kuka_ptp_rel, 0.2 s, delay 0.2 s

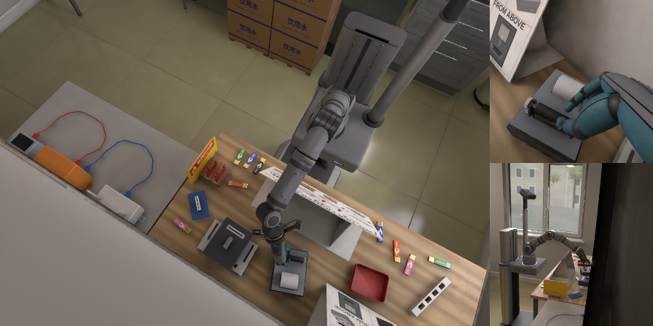R joints -1 47 -6 73 51 49 -42, 610 92 105, -25 39 -89, 94 32 -12, 4, tips 13 28 103, 13 52 104, 5 37 61. Torso joints 579. Base. Camera 786 12 1175, -35 -19 -92, -49 87 1

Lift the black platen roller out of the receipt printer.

PTP_REL {A1 0.04, A2 0.08, A3 0.18, A4 0.21, A5 0.09, A6 -0.29, A7 -0.21}
GRIP(11.3)
